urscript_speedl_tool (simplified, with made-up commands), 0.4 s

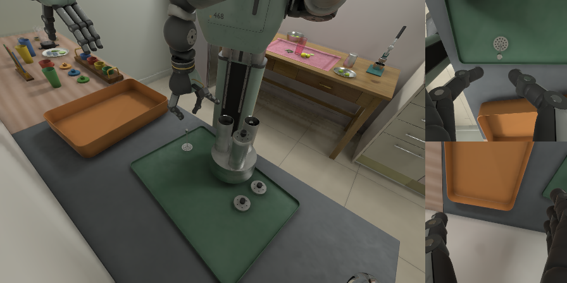R -385 223 598, 0 100 0, 93 0 -36, 126, tips 0 -75 145, 23 74 147, 0 74 147, -23 74 147. L -50 385 508, 6 100 4, -80 7 -60, 32, tips 0 25 144, 23 -103 129, 0 -24 147, -23 -103 129. Base. Camera 560, 5 71 70, 100 -7 0

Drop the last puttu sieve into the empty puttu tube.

right: speedl(in_tool([0.000, 0.000, 0.000, 0.00, 0.00, 0.00]), a=5)
right: rq_move(0)
right: set_thumb([0.000, 0.000, 0.000])
right: set_index([0.000, 0.000, 0.000])
right: set_middle([0.000, 0.000, 0.000])
right: set_ring([0.000, 0.000, 0.000])
left: speedl(in_tool([-0.015, 0.011, 0.102, 0.01, 0.00, -0.07]), a=5)
left: rq_move(190)
left: set_thumb([0.000, 0.000, 0.000])
left: set_index([0.000, 0.000, 0.000])
left: set_middle([0.000, 0.000, 0.000])
left: set_ring([0.000, 0.000, 0.000])
set_base([0.000, 0.000, 0.000])
